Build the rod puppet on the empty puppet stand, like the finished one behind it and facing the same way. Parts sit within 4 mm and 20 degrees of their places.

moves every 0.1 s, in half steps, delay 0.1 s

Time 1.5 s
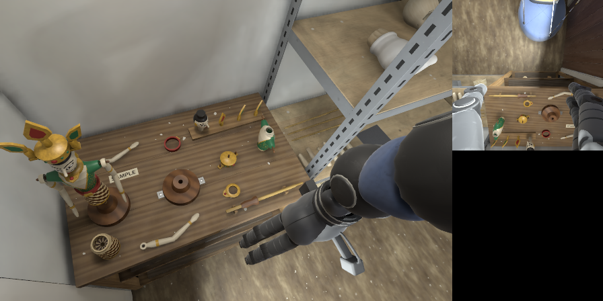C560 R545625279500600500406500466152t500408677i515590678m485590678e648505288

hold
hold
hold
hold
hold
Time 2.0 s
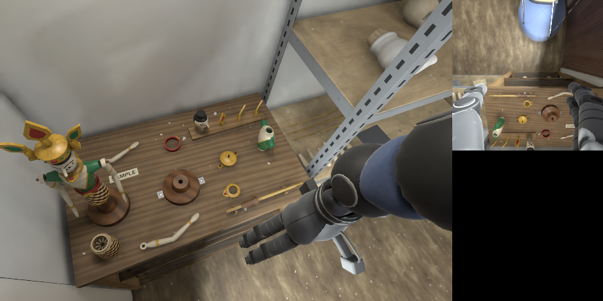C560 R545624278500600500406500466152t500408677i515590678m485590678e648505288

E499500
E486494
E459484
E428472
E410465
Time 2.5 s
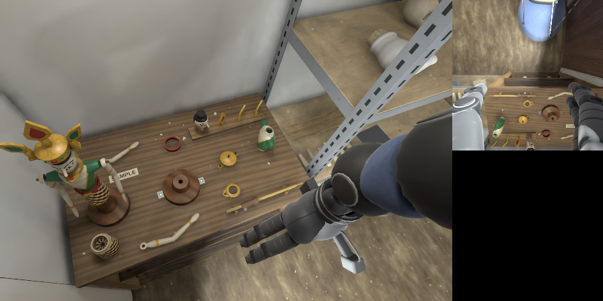C560 R545625279500600500406500466152t500408677i515590678m485590678e648505288

E413466
E438476
hold
hold
hold
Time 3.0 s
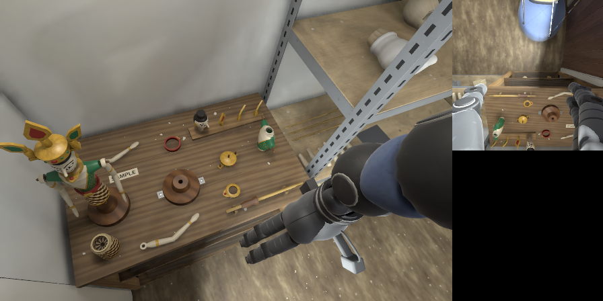C560 R545625279500600500406500466152t500408677i515590678m485590678e648505288

hold
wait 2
R498492499t500502500i500498500m500498500
R500490504500498500500t500511500i500489500m500489500
R501504518500490500500t500512500i500488500m500488500
R504526532500480500500t500510499i500489499m500489499
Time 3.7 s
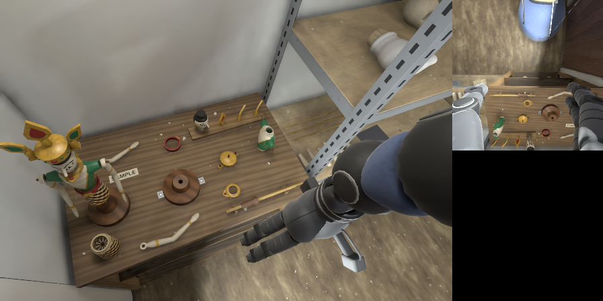C560 R545624280500600500407500464145t500415677i515583679m485583679e648505288

R506550548500464500500t500508499i500490499m500490499
R507564557502448501500t500506500i500489500m500489500e501536518
R507572557502440501500t500506500i500488500m500488500
R507568552502436501500t500507500i500488500m500488500
R507568551503434499500t500507500i500488500m500488500
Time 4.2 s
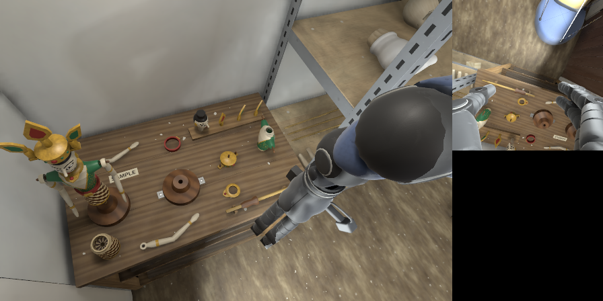C560 R547639294500600499429499429115t500428677i515565678m485565678e648515293

R506566548502432501500t500508500i500488500m500488500e491532516
R505566545502432501500t500508500i500488500m500488500
R507564546502434501500t500509500i500488500m500488500
R507566546502434501500t500509500i500488500m500488500
R506570548502434501500t500510500i500488500m500488500e499564523
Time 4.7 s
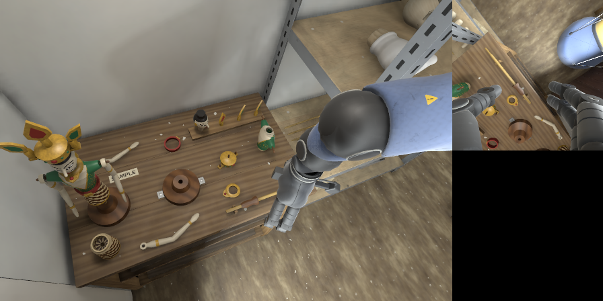C560 R549658307500600499484499401084t500440677i515547678m485547678e645524297

R507576551502434501500t500510500i500488500m500488500e501572524
R508580549502440501500t500511500i500488500m500488500e504578523
R506572539502454501500t500512500i500488500m500488500e507576520
R504558528502468501500t500512500i500489500m500489500
R501538513502482501500t500512500i500495500m500495500
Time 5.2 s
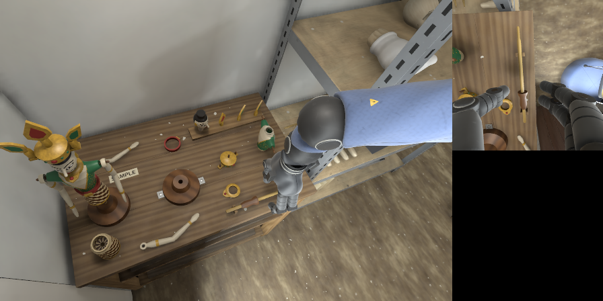C560 R551678320500600499535499406049t500457677i515529678m485529678e644541303

R499522502t500512500i500496500m500496500
R499508497t500512500
Rt500502499i500496499m500496499
R499498497t500508497i500491498m500491498
Rt500502500i500499500m500499500
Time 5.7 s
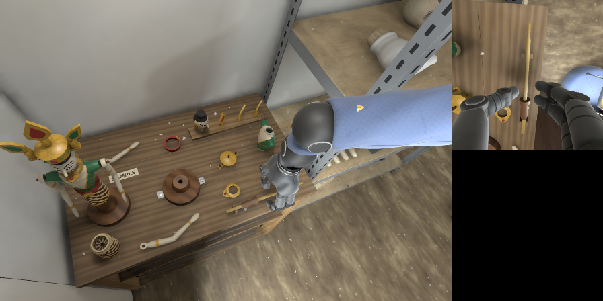C560 R551683322500600500539500408029t500471676i515522678m485522678e644543303

Rt500508499i500497499m500497499
Rt500500501i500504501m500504501
Rt500500501
hold
R497496497
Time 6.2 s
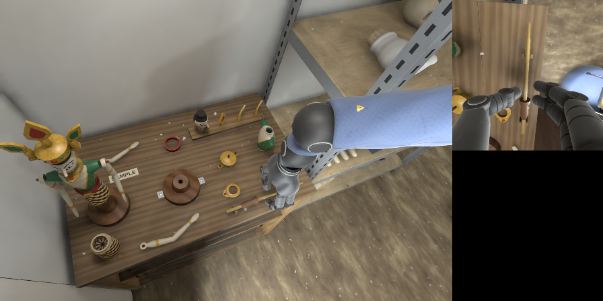C560 R551683322500600500539500408024t500476676i515522678m485522678e644543303

R498494495
hold
hold
hold
R499506502
R498516506
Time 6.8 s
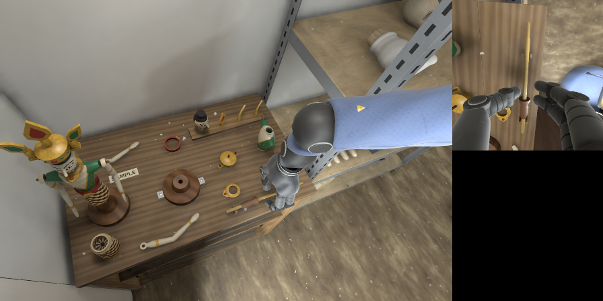C560 R551682321500600500539500408024t500475677i515522678m485522678e644544303

R498528506
R499536502501500498500
R500530500
R501518498
R501506498
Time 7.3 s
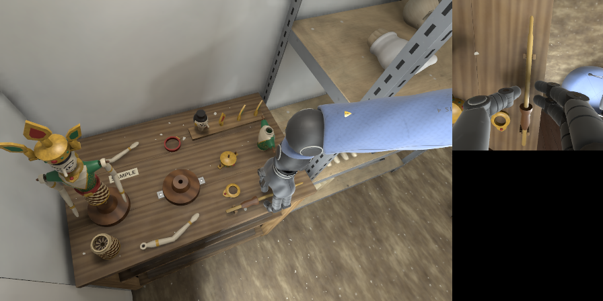C560 R551690323501600500539499408024t500475677i515522678m485522678e641549305

R499500497
hold
Rt500505500i500495500m500495500
hold
Rt500505500
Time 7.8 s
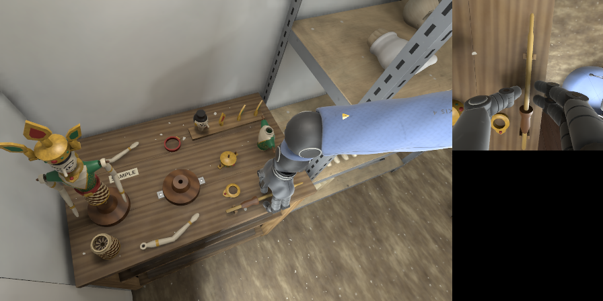C560 R551691323501600500539500408018t500479677i515519678m485519678e641549305

Rt500505500i500495500m500495500
Rt500505500i500495500m500495500
Rt500505500i500495500m500495500
Rt500505500i500495500m500495500
Rt500502499i500499499m500499499
Rt500505497i500497498m500497498
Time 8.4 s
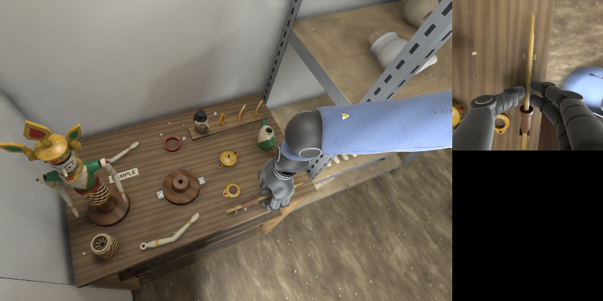C560 R551691323501600500539500408007t500485677i515514679m485514679e641549305

Rt500509496i500494497m500494497
Rt500509496i500493497m500493497
hold
hold
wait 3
R499486497
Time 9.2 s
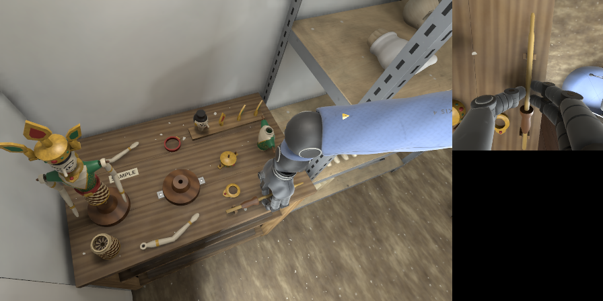C560 R551691323501600500539500408005t500486676i515513677m485514678e641549305

R499472497
R493456491500506504500e514480493
R485448483499514508500
R473446472497532514500
R460446464494548519500
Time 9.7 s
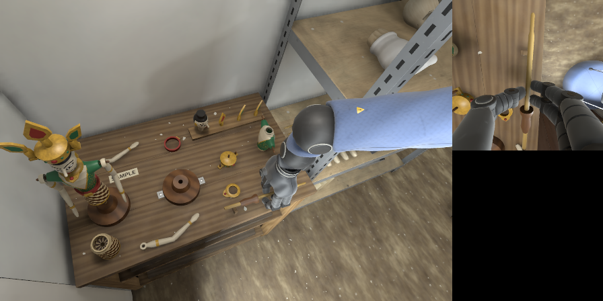C560 R548681319495600500528501404005t500486676i515513677m485514678e647545303

R457450463490558524500
R456452465485562526500e569526485
R458456470482562529500e568530482
R459458474480562528500e566532482
R460460477476562527500
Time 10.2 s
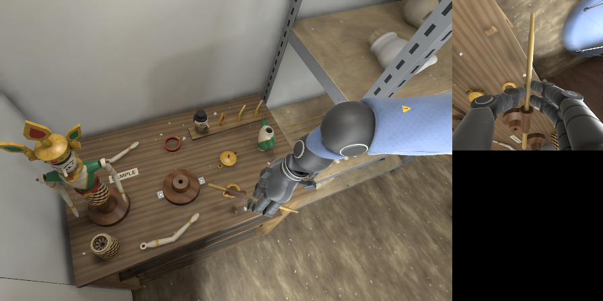C560 R536669311471595496474488404005t500486676i515513677m485514678e662550299

R460462482472560527500
R460464486469558528500
R461464489467556528500
R461464489463556526500e549548481
R461466490460554525500e544542483
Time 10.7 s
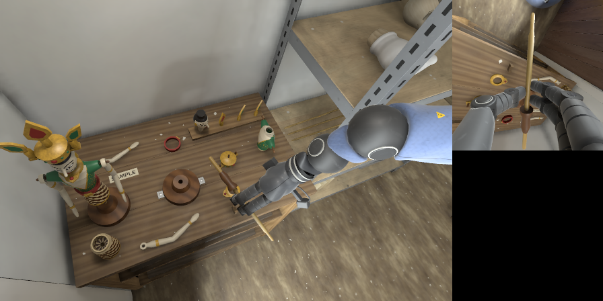C560 R525659308446584493436454438005t500486676i515513677m485514678e675561294

R461468495457552526500e540550482
R460470497455550525500e538552485
R461470501453546526500
R460468503451544525500
R461472506449542525500
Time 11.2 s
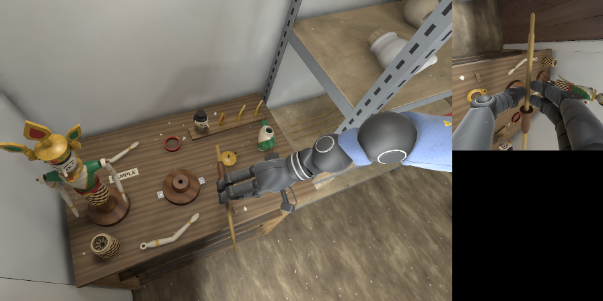C560 R514651307426566490434425495005t500486676i515513677m485514677e682573291

R459470509447540524500
R459472511443536524500e510556491
R458472513441534523500e505554493
R458474519441532523500e500560494
R456474523441528523500e493558497
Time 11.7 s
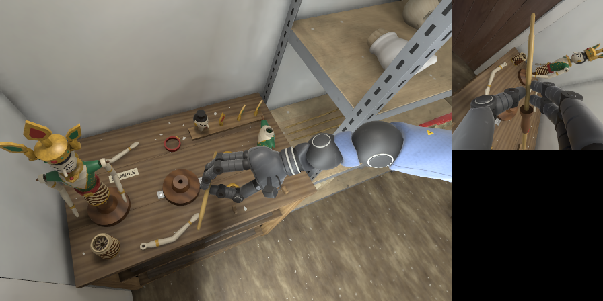C560 R503642312411544488457428554005t500486676i515513677m485514677e684586290

R456480528436524524500
R454482533436522524500
R454488539437518522500
R454494544437516522500
R458508544442512520500e461576499
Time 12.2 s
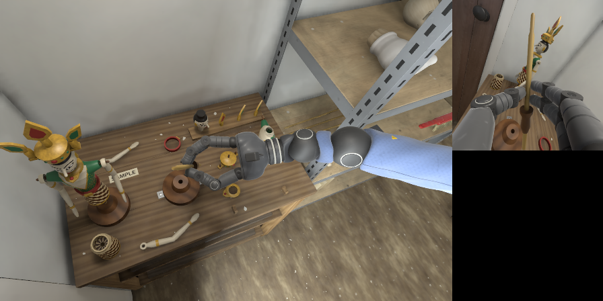C560 R491638322403518487481466592005t500486676i515513677m485514677e677604290

R467522538449508518500
R477536530457506515500
R486544518465504512500
R493538508480502507500
R496526500492502503500
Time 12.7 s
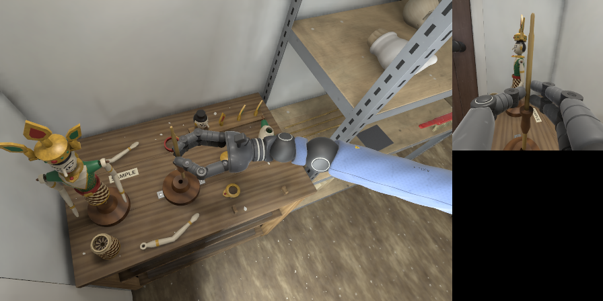C560 R486647329401502487486500599005t500486676i515513677m485514677e669621288

R499510497
hold
R499498497
hold
R499498497500500500500
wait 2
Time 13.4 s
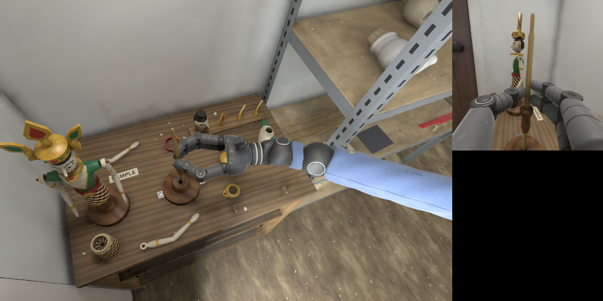C560 R486649329401501487487500599005t500486676i515513677m485514677e669622288

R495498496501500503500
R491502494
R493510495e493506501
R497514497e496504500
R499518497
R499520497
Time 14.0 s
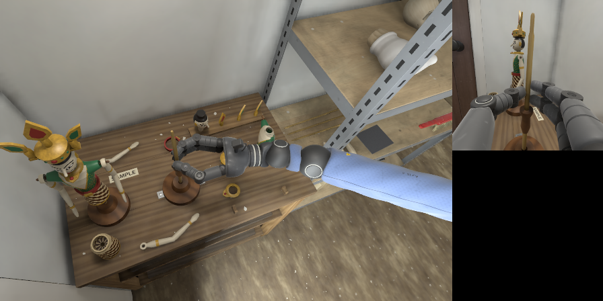C560 R485651328401500487487500599005t500486676i515513677m485514677e668624288

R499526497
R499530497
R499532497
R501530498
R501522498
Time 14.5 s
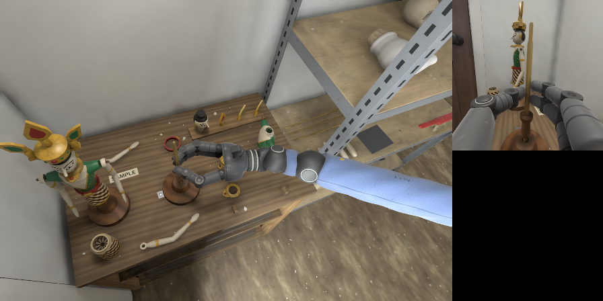C560 R485659328401500487487500599004t500486676i515513677m485513677e666628287

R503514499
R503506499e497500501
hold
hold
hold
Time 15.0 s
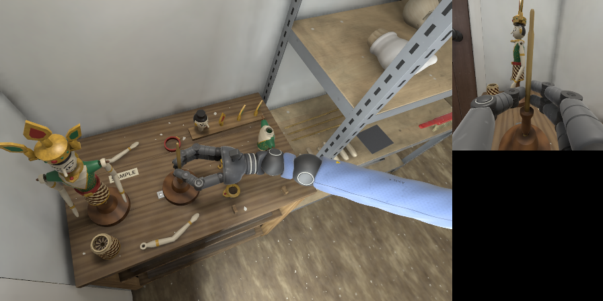C560 R484663328401500487487500599004t500486676i515512677m485513677e665629287

R499496497
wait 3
Rt500506498i500495499m500494498
Rt500503499i500498499m500497499
Rt500499500i500501500m500501500
Rt500498500i500502500m500502500
Rt500497500i500503500m500503500
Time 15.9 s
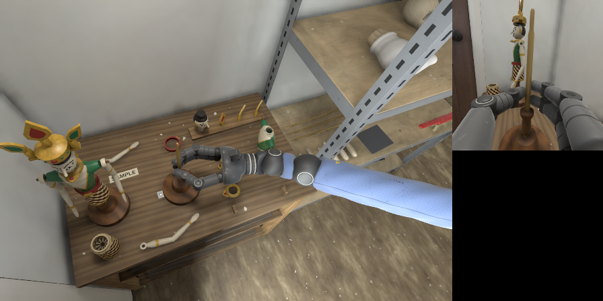C560 R484662328401500487487500599005t500486676i515513677m485514678e665629287

Rt500497500i500504500m500504500
Rt500493500i500507500m500506500
Rm500506500
Rt500495500
R499498497i500502500
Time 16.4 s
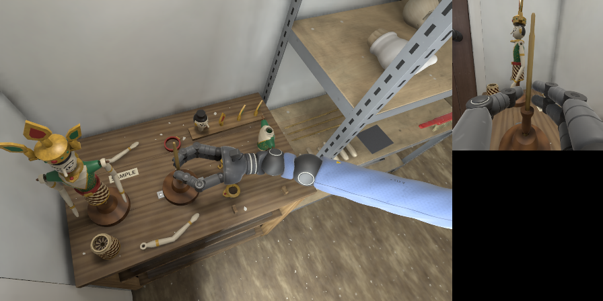C560 R485662328401500487487500599019t500478676i515520677m485520678e665628287

Ri500502501
hold
hold
R513496499
R528496501t500495501i500504500m500505501
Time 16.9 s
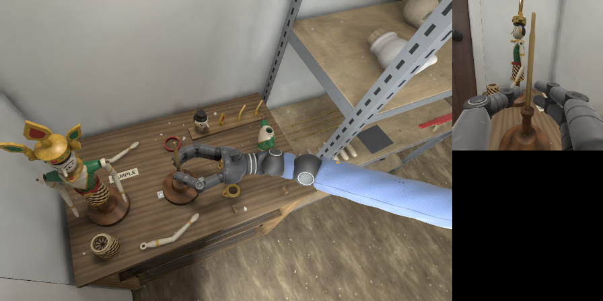C560 R485663328401500487487500599023t500477676i515522678m485522678e666628286

R539498499t500486501i500513500m500513501
R542498491501500498500t500480500i500520499m500520500
R532496463505500489500i500516500
R516494433512500477500e540446503
R494492405518498462500t500497500e525424519
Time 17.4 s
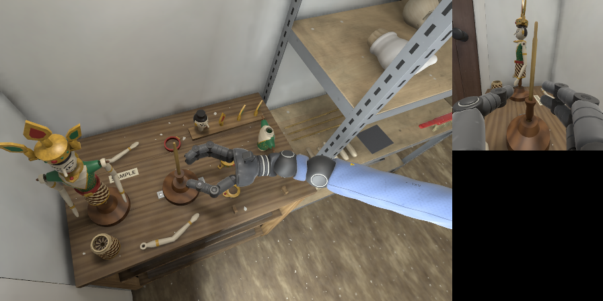C560 R494663324401506488488498599060t500458676i515541678m485541678e676622284

R477492391522494451500
R461494393525492445500e467440538
R452496405526490442500e430454549
R446494422525488443500
R441494437522488446500
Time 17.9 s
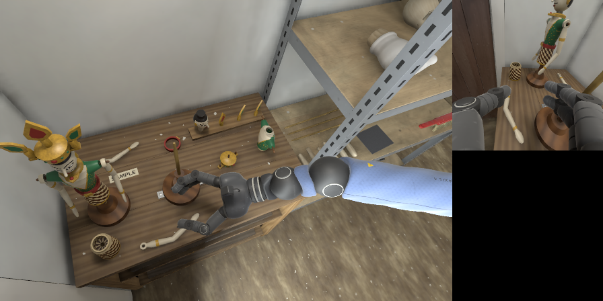C560 R486663298414550489479485597064t500456677i515542678m485543678e664607295

R438494445519488449500
R438496455517490453500
R439496464516490457500e335414545
R438496466513488458500e331414533
R437496470512488460500e328420519
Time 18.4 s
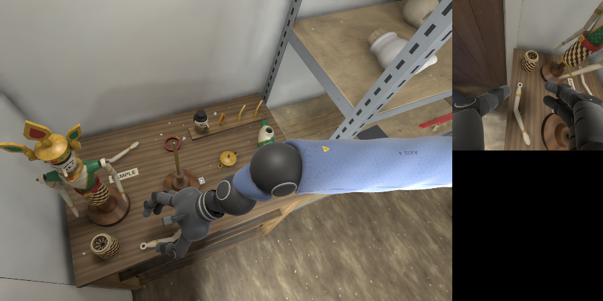C560 R472664286442581493463481591064t500456677i515542678m485543678e624586308

R434500475510490461500e325428504
R435500480509490463500e328430493
R435502480509490463500
R431500483510490465500
R430502487508490469500
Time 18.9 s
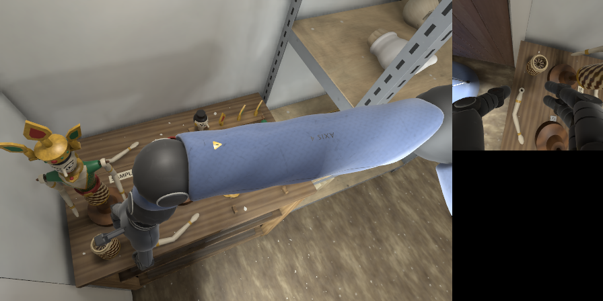C560 R456665281473596496449489585064t500456677i515542678m485543678e580569305

R429504488506490470500
R430508491505492472500e348460438
R433510494505494476500e364456436
R447514498506494481500e389460439
R470514499e430470459
